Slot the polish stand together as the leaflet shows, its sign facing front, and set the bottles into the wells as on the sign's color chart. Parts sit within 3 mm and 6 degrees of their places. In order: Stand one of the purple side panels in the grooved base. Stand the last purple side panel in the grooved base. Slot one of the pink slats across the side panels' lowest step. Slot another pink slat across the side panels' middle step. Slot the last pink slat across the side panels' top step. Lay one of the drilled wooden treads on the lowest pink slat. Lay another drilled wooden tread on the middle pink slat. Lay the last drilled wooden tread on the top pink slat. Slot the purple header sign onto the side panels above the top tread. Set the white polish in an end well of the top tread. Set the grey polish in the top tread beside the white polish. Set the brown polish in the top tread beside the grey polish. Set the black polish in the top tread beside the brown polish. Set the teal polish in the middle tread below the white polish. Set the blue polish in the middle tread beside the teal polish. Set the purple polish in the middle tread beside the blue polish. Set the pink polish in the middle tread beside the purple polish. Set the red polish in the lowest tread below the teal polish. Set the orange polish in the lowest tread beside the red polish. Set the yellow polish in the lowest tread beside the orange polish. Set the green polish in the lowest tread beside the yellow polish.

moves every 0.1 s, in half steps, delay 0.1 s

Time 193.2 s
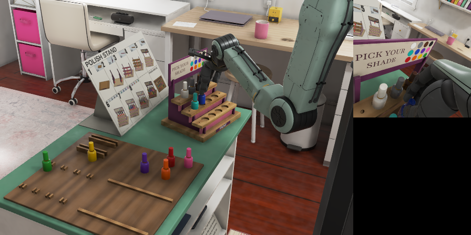C528 R528659603477597508515496599006t520543648i531567650m508569650r487552568e580625494

R500512500
R502512501501500503500
R500512500
R500508500500500500500
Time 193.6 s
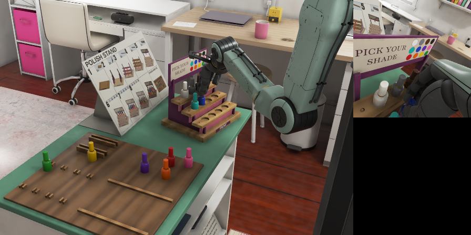C528 R528661603476597508515496599006t520543648i531567650m508569650r487552568e580625493

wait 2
Rt500508498i499496499m500495498
Rt500503499i500499499m500498499
Rt500499500i500501500m500501500
hold
Rt500499500i500501500m500501500
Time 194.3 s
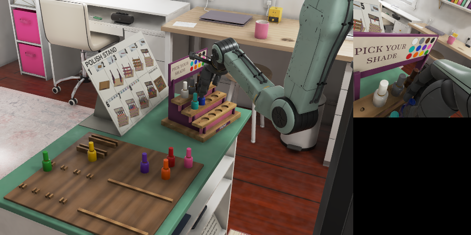C528 R528661603476597508515496599008t520542648i531568650m508570650r487552568e580625493

Rt500499500i500501500m500501500
Rt500498500i500503500m500503500
Rt500498500m500503500
hold
Ri500502500r500498505
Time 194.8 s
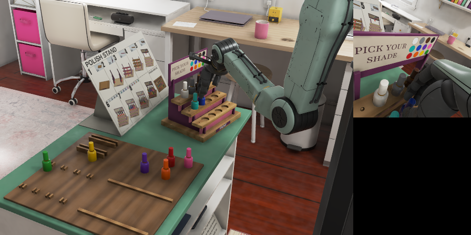C528 R528662603476597508515496599014t519539648i531571650m508573650r487552568e580625493

R502500501t500499500i500503500m500501500r500499506
R502488501t500497500i500505500m500503500r500499506
R501474498m500503500r500499506
R499468497r500498505
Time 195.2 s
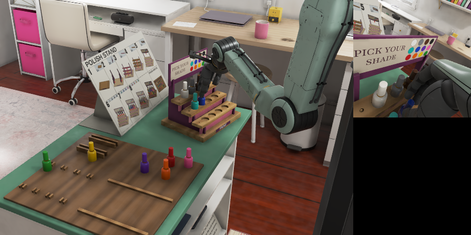C528 R528658603476597508515496599020t519537648i531576650m508576650r487550575e580625493

R497470497t500499500r500498505
R490474486
R482482473
R475488457
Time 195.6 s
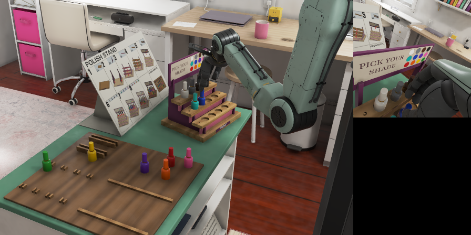C528 R526652600476597508515496599021t519536648i531577650m508576650r487548580e580625493

R467494442499500502500
R457500428
R452504420497500501500
R449510415497500503500
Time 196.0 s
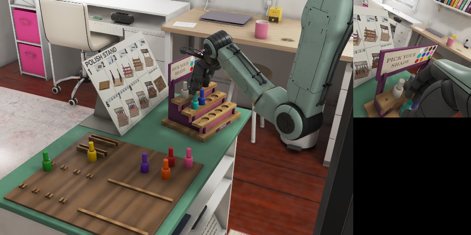C528 R517651584475597508516496599021t519536648i531577650m508576650r487548580e583626486

R449516415
R449520416497498503500
R449522415497498503500
R449524415
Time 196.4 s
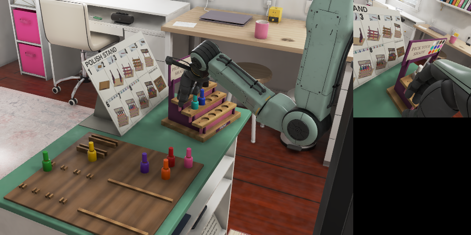C528 R507654568474596507516497599021t519536648i531577650m508576650r487548580e586626482

R449526415497498503500
R449524416
R449524415497500503500
R449526416497500503500
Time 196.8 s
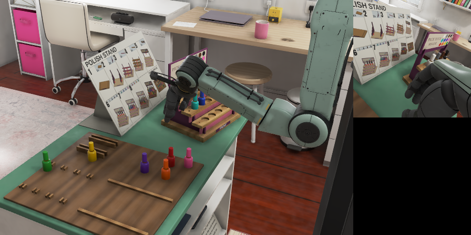C528 R496659549472596507516497599021t519536648i531577650m508576650r487548580e588626481

R449526416497498503500
R453526422
R457528430
R465528443495500502500
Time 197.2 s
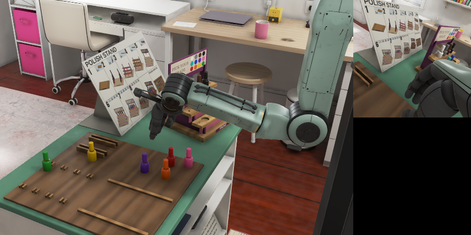C528 R484665529471595507516498599021t519536648i531577650m508576650r487548580e584626482

R473526457
R483524471
R489522482
R494514492
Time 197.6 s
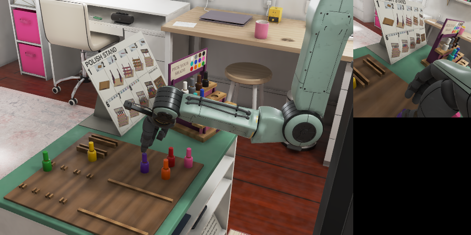C528 R480669522470595505516500599021t519536648i531577650m508576650r487548580e582626482

hold
hold
hold
R500514500
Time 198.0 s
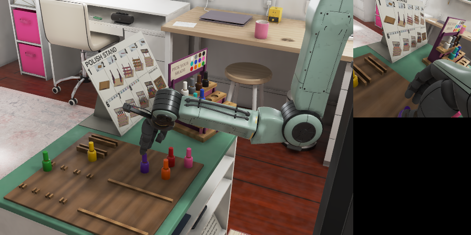C528 R479670521470595505516500599021t519536648i531577650m508576650r487548580e582626482

R500528500
R501534503
R501534503
R500530500
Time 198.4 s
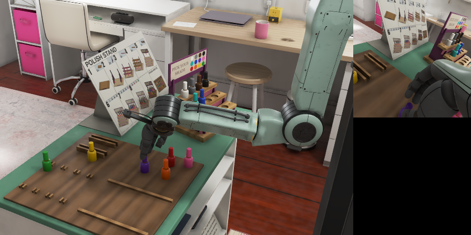C528 R479676522470595505516500599021t519536648i531577650m508576650r487548580e582626482

R500520500
R500510500
hold
hold
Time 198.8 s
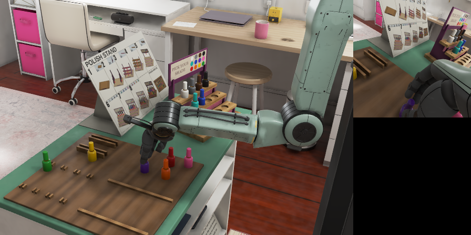C528 R479679522470595505516500599021t519536648i531577650m508576650r487548580e582626482

Rt500501500i500499500m500498500
Rt500505500i500496500m500495500
Rm500495500
Rt500504500i500495500m500495500
R501502498t500504500i500495500m500495500
Rt500504500i500495500m500495500
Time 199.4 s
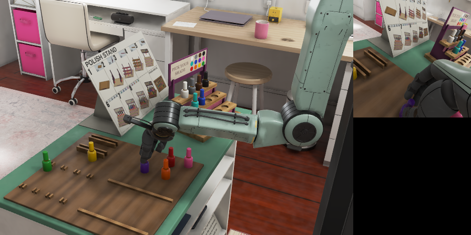C528 R479679522470595505516500599012t519541648i531572650m508571650r487548580e582626482

Rt500499500i499495500m500499500
Ri499495500
Rt500504499i499499500m500497499
Rt501510498i499499499m499495498r500501498
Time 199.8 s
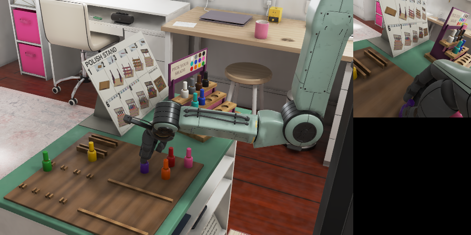C528 R479679521470595505516500599009t519540649i531567650m508569650r487548580e582626482

R500502500t501513497i499498499m499494498r500500496
R500494500t501511497i500497498
R500484500i500496498r500500496
R504480506i499495498m500494497r500500497
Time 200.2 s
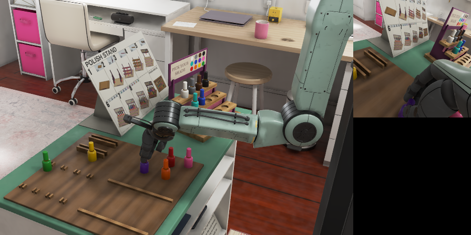C528 R480678521470595505516500599006t520543649i531568650m508568651r487548576e582626482

R510480514t500508498r500500497
R521480526501500498500i499496499r500501497
R532480536
R540478548501500498500t500509497r500501497
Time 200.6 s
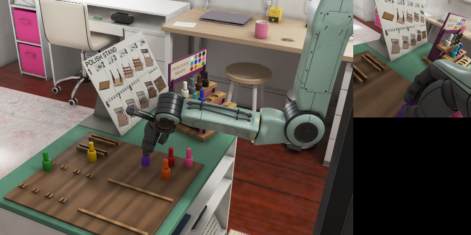C528 R483673526470595505515500599006t520543649i531568650m508568650r487549572e585626482

R547476559503500497500
R554476570503500497500t500510497m500493497r500501497
R558476575503500497500t500511497i499495499
R562476579t500512496i499494498m500492496r500501498
